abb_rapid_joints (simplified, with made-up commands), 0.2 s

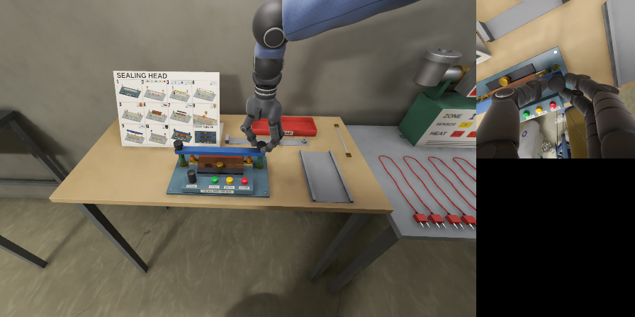R joints 127 29 -124 117 -64 22 -63, 673 -124 126, -1 0 -100, -54 -84 0, 22, tips 0 -23 176, 15 24 178, -15 19 178. Torso joints 603. Base. Head -4 43. Camera 138 -11 573, 72 -5 -69, -7 -100 0
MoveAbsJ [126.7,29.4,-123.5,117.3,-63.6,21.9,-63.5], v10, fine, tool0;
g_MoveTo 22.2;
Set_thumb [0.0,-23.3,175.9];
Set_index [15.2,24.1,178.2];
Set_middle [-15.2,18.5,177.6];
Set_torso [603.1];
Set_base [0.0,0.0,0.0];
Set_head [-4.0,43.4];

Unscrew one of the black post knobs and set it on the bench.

MoveAbsJ [127.8,28.7,-125.0,117.6,-62.0,22.1,-87.8], v30, fine, tool0;
g_MoveTo 7.5;
Set_thumb [0.0,-13.9,172.7];
Set_index [15.2,12.1,174.8];
Set_middle [-15.2,10.1,174.6];
